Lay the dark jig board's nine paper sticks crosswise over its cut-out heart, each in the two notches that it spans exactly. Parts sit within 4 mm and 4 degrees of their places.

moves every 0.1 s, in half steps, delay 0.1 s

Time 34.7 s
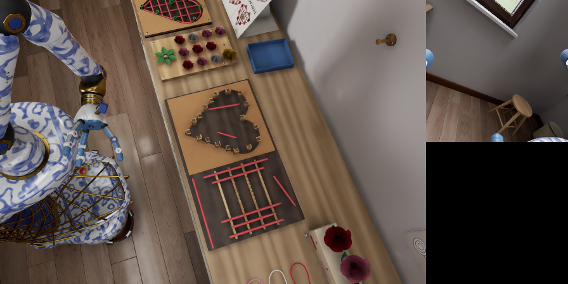C570 R432710314506508400401489493142t500418647i571541647m429541647e409627364

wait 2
R502500502502500494500
R504500506505502486500
R503500510509504476500
R505500512512506467500
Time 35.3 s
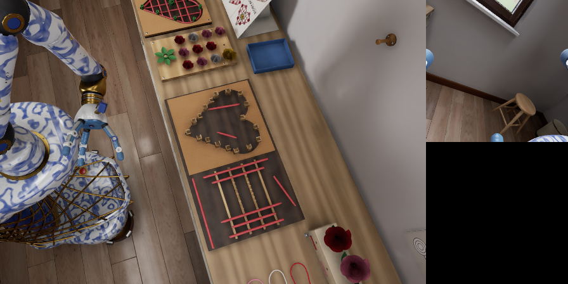C570 R433710315506510401400496494142t500418647i571541647m429541647e408626363

R509500516514510459500e493486484
R511498523519512451500e491484480
R513496527521514441500e485480479
R514496531524518433500e481480477
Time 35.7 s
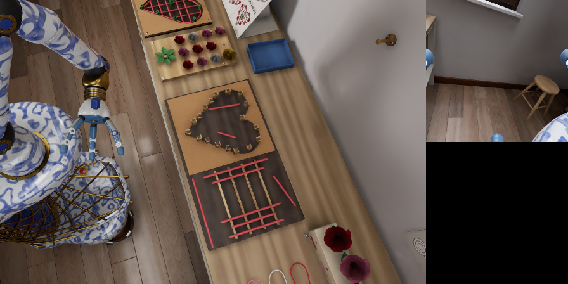C570 R435710319503519402403525501142t500418647i571541647m429541647e406624360

R518494533526522427500e479480475
R522488537530528421500e475476471
R522484543532534418500e474476469
R524480547532540416500e474478467
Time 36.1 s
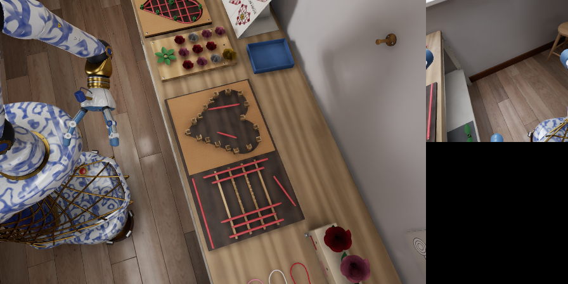C570 R439708328502540409440574531142t500418647i571541647m429541647e400617353

R525474549535544414500e472478464
R527468549539550412500
R527460553543558410500
R527452555545566412500
